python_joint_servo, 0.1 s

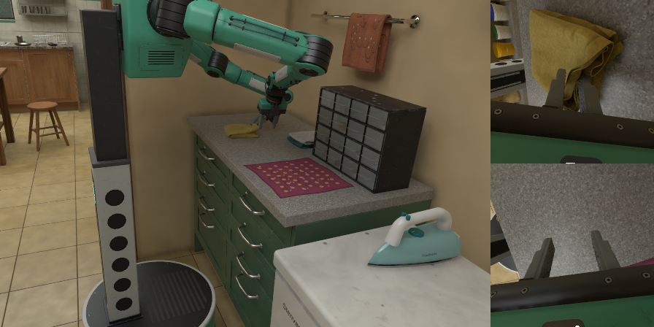R joints 76 28 -107 101 -103 50 -6, 518 -15 1038, 1 34 -94, 99 -13 -4, 51. L joints 55 11 -64 29 63 -114 96, 592 247 956, -70 13 -70, 69 -14 -71, 18. Torso joints 905. Base. Camera -233 -1357 1485, 41 83 -38, 91 -42 5
right.servo_j([1.330, 0.484, -1.876, 1.759, -1.804, 0.868, -0.104])
right.gripper.move(0.051)
left.servo_j([0.967, 0.183, -1.121, 0.513, 1.093, -1.992, 1.677])
left.gripper.move(0.018)
torso.move(0.905)
base.move(0.000, 0.000, 0.000)

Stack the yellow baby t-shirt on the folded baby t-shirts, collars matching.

left.servo_j([0.994, 0.140, -1.129, 0.419, 1.078, -1.961, 1.632])
